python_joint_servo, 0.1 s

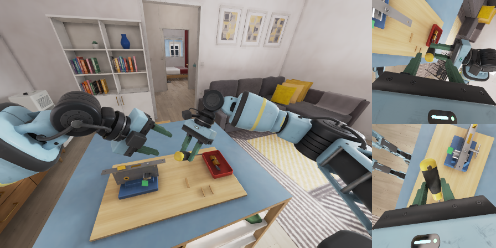R joints 114 41 -79 91 118 -83 111, 511 -130 185, -20 52 -83, 88 47 8, 33. L joints 114 28 -72 105 -89 60 -89, 505 -45 264, 20 -71 -68, 14 -66 73, 60. Torso joints 416. Base. Camera 195 -27 507, 82 -26 -51, -30 -95 0
right.servo_j([1.991, 0.715, -1.381, 1.581, 2.062, -1.453, 1.932])
right.gripper.move(0.033)
left.servo_j([1.997, 0.482, -1.250, 1.824, -1.555, 1.054, -1.555])
left.gripper.move(0.060)
torso.move(0.416)
base.move(0.000, 0.000, 0.000)

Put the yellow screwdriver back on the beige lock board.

right.servo_j([1.988, 0.707, -1.394, 1.586, 2.015, -1.509, 1.806])
right.gripper.move(0.001)
left.servo_j([2.009, 0.544, -1.217, 1.871, -1.512, 1.082, -1.564])
